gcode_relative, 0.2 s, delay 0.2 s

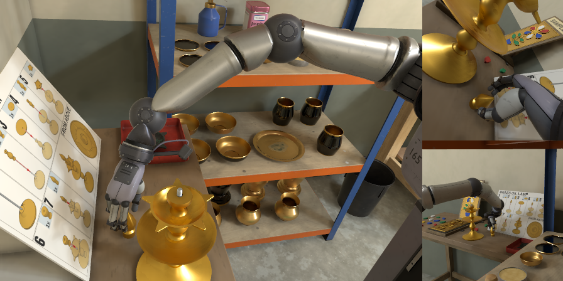R 625 -47 54, 3 0 -100, 40 92 2, 38, tips 12 14 104, 20 65 105, 5 64 105, -9 33 55. Base. Camera 549 392 578, -12 -79 -60, -99 7 10

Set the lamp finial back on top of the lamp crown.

G91 G1 X0.0 Y0.0 Z0.0 A0.0 B0.0 C0.0 S12.8
M100 (thumb) 0.0 9.1 -1.7
M100 (index) 0.0 -3.1 -1.0
M100 (middle) 0.0 -2.7 -0.9
M100 (ring) 0.0 1.0 -2.1
